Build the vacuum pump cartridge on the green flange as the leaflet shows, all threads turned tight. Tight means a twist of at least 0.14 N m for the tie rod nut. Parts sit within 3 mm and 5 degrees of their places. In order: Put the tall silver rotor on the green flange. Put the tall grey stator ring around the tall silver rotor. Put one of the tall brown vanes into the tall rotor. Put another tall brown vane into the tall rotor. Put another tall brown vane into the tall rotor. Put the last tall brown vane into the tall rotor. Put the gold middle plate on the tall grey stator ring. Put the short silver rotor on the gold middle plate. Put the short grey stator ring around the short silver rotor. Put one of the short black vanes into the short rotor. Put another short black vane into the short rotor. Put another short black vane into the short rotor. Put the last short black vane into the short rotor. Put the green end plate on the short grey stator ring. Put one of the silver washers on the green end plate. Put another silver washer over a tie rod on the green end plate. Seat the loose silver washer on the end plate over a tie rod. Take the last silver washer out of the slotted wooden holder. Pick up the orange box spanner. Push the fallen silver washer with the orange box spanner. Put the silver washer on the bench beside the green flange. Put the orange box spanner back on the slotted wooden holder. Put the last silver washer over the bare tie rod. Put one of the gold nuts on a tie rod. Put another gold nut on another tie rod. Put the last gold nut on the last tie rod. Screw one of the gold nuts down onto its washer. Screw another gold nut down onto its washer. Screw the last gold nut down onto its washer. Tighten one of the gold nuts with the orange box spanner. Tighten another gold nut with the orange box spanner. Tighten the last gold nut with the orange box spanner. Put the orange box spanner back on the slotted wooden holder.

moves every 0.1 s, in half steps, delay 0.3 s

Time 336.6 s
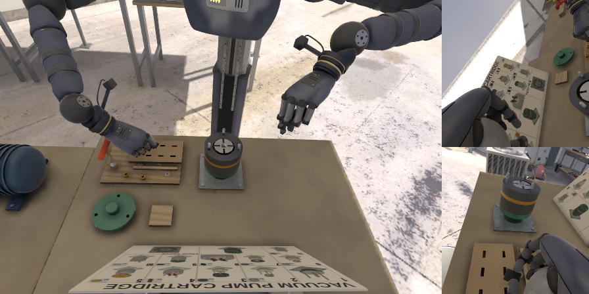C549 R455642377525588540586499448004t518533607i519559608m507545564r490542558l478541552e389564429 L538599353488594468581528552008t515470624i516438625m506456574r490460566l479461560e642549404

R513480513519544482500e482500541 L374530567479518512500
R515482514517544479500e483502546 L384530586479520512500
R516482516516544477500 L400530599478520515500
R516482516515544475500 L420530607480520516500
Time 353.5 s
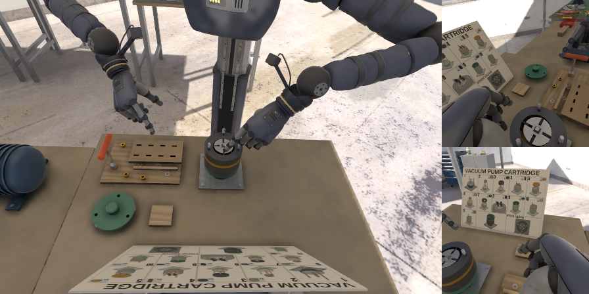C549 R469615376564576498497500400071t515488623i515604624m506544574r490540566l478539559e381566457 L523617364456585529556501583072t515512623i515394624m506457574r490460566l479461559e634559393

R566532487498508479500 L511506502513472530500
R560532488498508479500 L511508502513472530500
R554530490498506482500 L511510505512472528500e512538553
R545530491497506485500 L511518505508476526500e507546556
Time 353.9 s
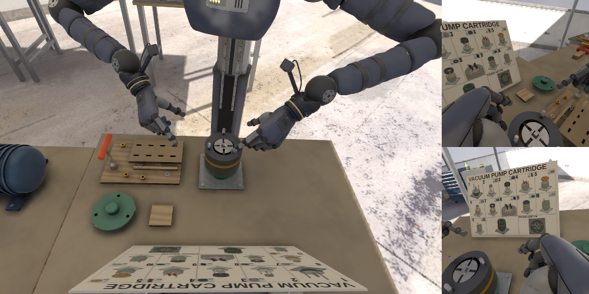C549 R484622373576565493491500400071t515488623i515604624m506544574r490540566l478539559e390583454 L525617364433570525537501593072t515512623i515394624m506457574r490460566l479461559e639562402

R537530494498506487500 L511526505506480523500e501556562
R528530495499504488500 L511538505506486515500
R521526495498504489500 L509548503503492508500
R518522498 L504550502
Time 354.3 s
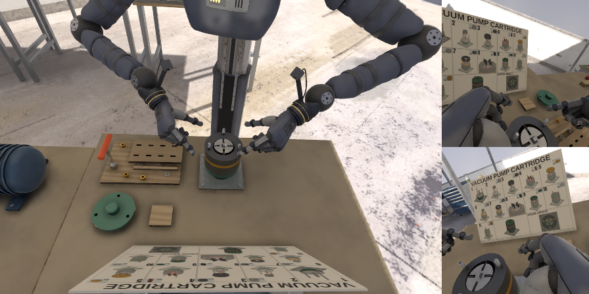C549 R495629370584554488486500401071t515488623i515604624m506544574r490540566l478539559e400596456 L527621365416552515518500598072t515512623i515394624m506457574r490460566l479461559e640571414

R518514498501502497500 L498544501500498500500
R517508496 L489532502
R515506497 L482520502
R513504498 L481510503
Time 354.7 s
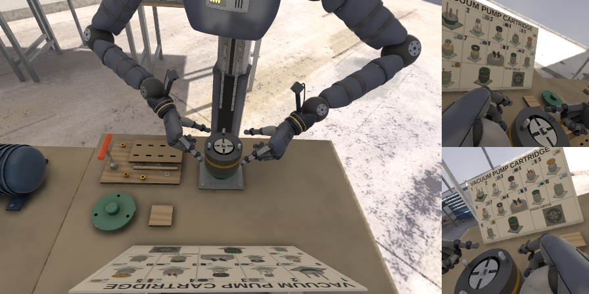C549 R500633370586550487485500401071t515488623i515604624m506544574r490540566l478539559e405601457 L528631365414550513515500599072t515512623i515394624m506457574r490460566l479461559e638580421

R512502499 L481506503
R511502498 L482504502
R511500498 L485502503
R509500499 L491500501
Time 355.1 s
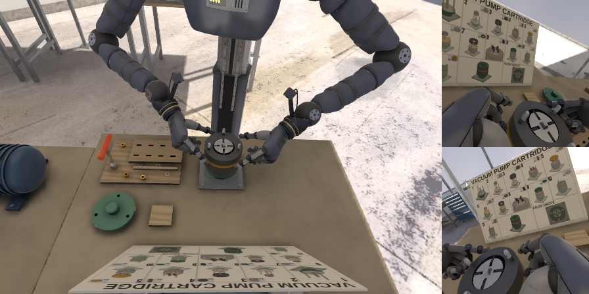C549 R502634369586550487484500401071t515488623i515604624m506544574r490540566l478539559e408604457 L524633366414550513515500599072t515512623i515394624m506457574r490460566l479461559e635585421

hold
hold
hold
hold
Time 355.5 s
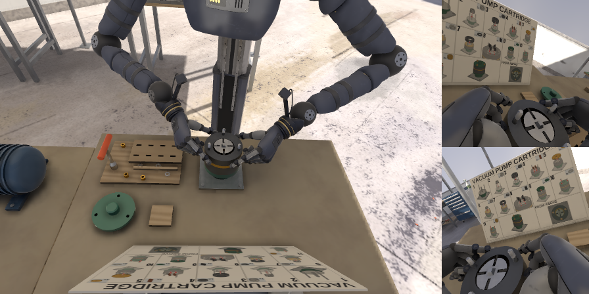C549 R504634369586550487484500401071t515488623i515604624m506544574r490540566l478539559e410605456 L522633366415550513515500599072t515512623i515394624m506457574r490460566l479461559e634586420

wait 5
R500498500t500505501i500498500 Lt500495501i500502500
R500496500t500510501i500495501 Lt500491501i500505501
Rt500509501i500495501 Lt500491501i500505501
Ri500502500 L497498499t500493500i500509501
Rt501517503i501487503m500500499r500500499 Lt500499501i500508501
R502500499t501534501i501469502m500500497r500500497l500500498 Lt500489502i500510502m500500499
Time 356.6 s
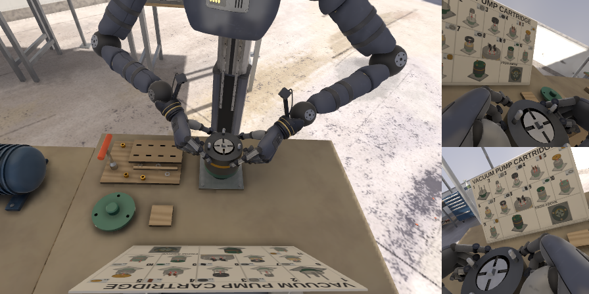C549 R504633369585550487484500401063t515494624i515599626m506544574r490540566l478539559e410605456 L522633366415550513515500599063t515505624i515399625m506457574r490460566l479461559e634586420

Rt503548497i503454499l501500497 L498500501t502471501i501526502m500500497r500499498l500500498
R504500499m500500497r500500497 L497500502t503454497i503542499r500500497
Rt505546497i503458499m500500497r500500497l501501498 Lt504450495i504547497m500500497r500500497l501500497
R512500499t506538498i502465500m500500497l500500498 L494500502t504452495i504545497m500500497r500500497
